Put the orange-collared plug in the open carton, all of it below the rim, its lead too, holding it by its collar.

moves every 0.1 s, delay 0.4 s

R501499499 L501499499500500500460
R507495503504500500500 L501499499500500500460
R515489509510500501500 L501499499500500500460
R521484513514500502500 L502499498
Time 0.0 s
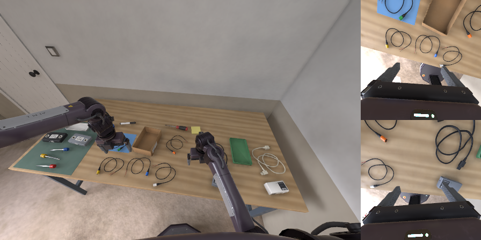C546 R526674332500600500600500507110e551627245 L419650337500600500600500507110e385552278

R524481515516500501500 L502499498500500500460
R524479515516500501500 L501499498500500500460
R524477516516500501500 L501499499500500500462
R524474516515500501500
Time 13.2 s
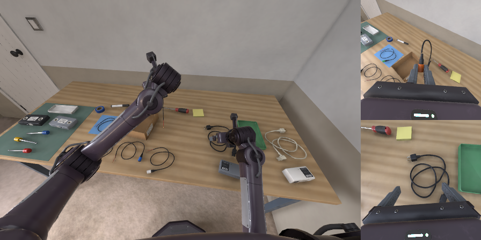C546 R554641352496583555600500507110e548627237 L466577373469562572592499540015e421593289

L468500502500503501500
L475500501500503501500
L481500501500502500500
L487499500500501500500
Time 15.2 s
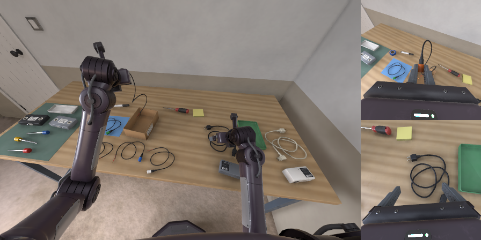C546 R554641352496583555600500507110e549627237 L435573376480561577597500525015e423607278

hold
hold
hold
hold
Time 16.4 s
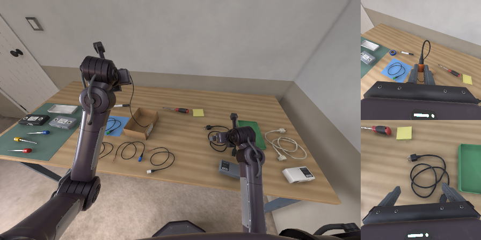C546 R554641352496583555600500507110e549627237 L435573376480561577597500525015e423607278

hold
hold
hold
hold
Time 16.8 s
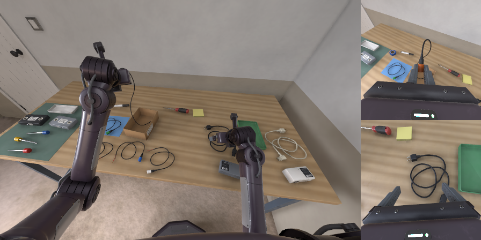C546 R554641352496583555600500507110e549627237 L435573376480561577597500525015e423607278

hold
hold
L501511499499500499500
L502523500497499499500
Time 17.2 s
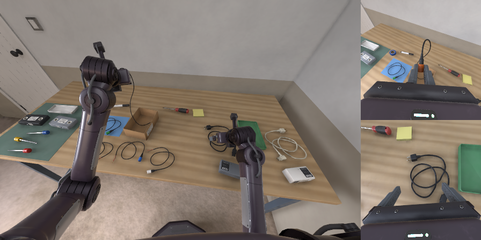C546 R554641352496583555600500507110e549627237 L435573376480561577597500525015e423607278

L502530500495499498500
L502532500494499498500
L504534501494499497500
L505534501494499497500
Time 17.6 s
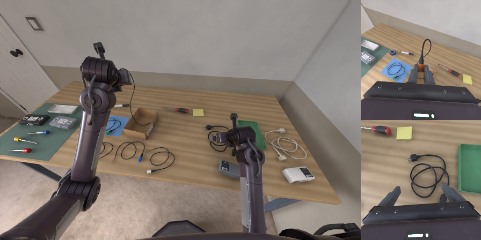C546 R554641352496583555600500507110e549627237 L435577376481562576597499525015e423608276

L505533501493499496500
L504533500493498496500
L504531500493498496500
L503530501492499496500
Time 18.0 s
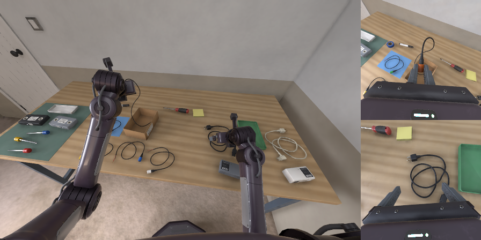C546 R554641352496583555600500507110e549627237 L437591377482569570596498527015e426612272

L503529501492499495500
L503527500492498495500
L503526500492498495500
L502525501493499495500
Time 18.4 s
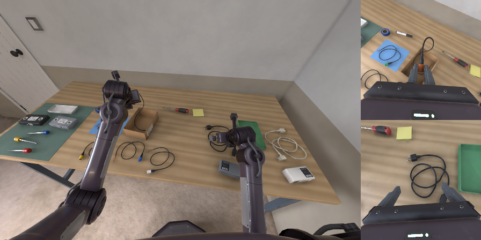C546 R554641352496583555600500507110e549627237 L438606378485578561595496529015e430614271

L503524501494499495500
L503523501494498495500
L502522502495497495500
L502522502495497495500
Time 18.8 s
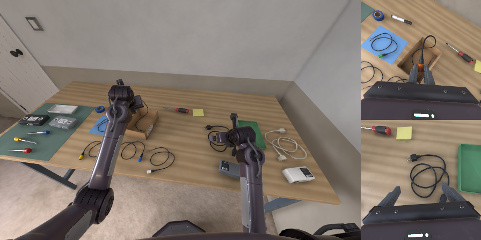C546 R554641352496583555600500507110e549627237 L439618379490586551594492532015e436614272

L501521501495498495500
L501520501496497495500
L501519502496497495500
L501518502496497496500
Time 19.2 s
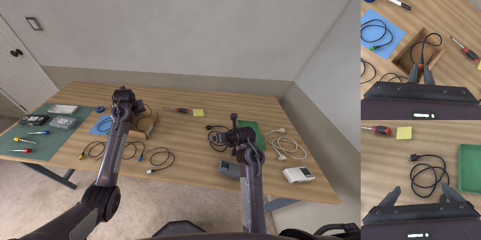C546 R554641352496583555600500507110e549627237 L441629380495590543592488536015e440614273

L500518501496497496500
L500519501496497496500
L500519501496497496500
L500519501496497497500
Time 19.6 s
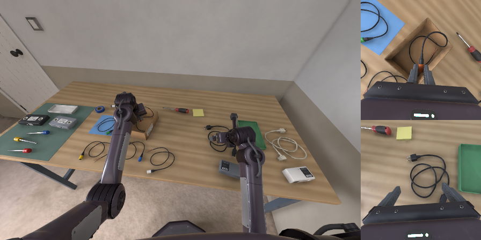C546 R554641352496583555600500507110e549627237 L441638381501593536590484541015e443613275

L500519501497498498500
L501519501498498498500
L501519500498499498500
L501517500498499499500
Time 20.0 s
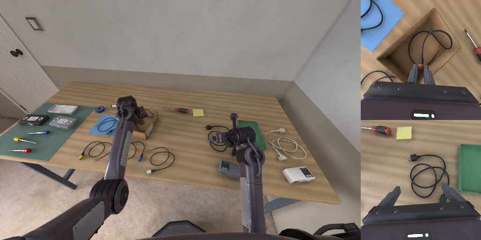C546 R554641352496583555600500507110e549627237 L441646382504595531587482546015e445611276

L501515500
L501512500499500499500
L500507499
hold
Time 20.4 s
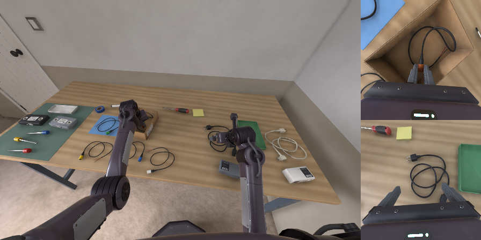C546 R554641352496583555600500507110e549627237 L441656383507596526585481549015e446609278

hold
hold
hold
hold
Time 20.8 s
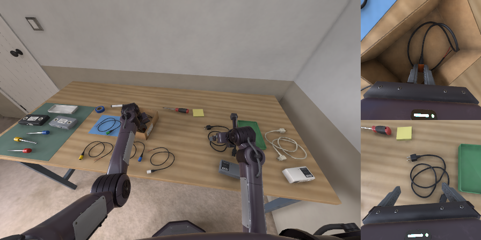C546 R554641352496583555600500507110e549627237 L442661383507597525585481550015e446609279

L499499499
hold
hold
hold
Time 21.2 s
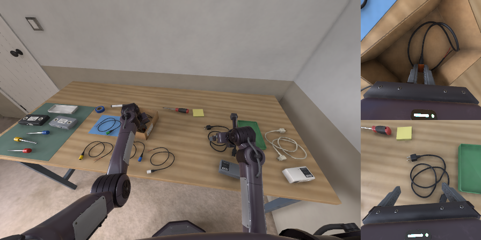C546 R554641352496583555600500507110e549627237 L442661383507597525585481550015e446609279

L500499499500500500514
hold
hold
hold
hold
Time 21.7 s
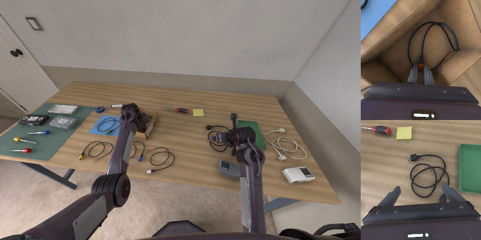C546 R554641352496583555600500507110e549627237 L442661383507597525585481550015e446609279

hold
L500494498
L499482497
L499471496
